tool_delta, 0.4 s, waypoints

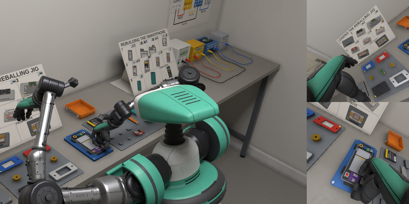R -104 1042 1346, 1 95 -30, -72 22 66, 16, tips 17 25 107, 17 68 107, 7 44 65, -10 41 58, -22 40 53. L -304 774 1101, 0 100 0, 76 0 -65, 96, tips 15 12 123, 21 -106 124, 4 -106 125, -13 -107 122, -28 -104 102. Base. Camera 1055, 6 50 86, 99 -12 0

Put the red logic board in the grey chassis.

R476491462497499499499t500499499i500500500m500500507r500500505l501498504 L500500500 B500500500
